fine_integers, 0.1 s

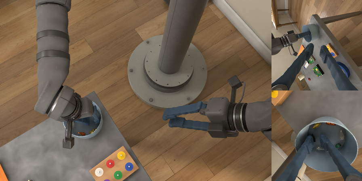R 632 11 32, -13 13 -98, 70 -69 -19, 17. L 518 222 196, 33 -69 -64, 0 68 -73, 17. Camera 697 232 859, -26 -19 -95, -59 81 1
63237,1085,3243,-27384,-11408,1104,1669,51796,22190,19578,-1870,25909,-11229,1745

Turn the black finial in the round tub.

62847,1417,3155,-26882,-11208,1288,1669,51787,22188,19584,-1871,25910,-11235,1745
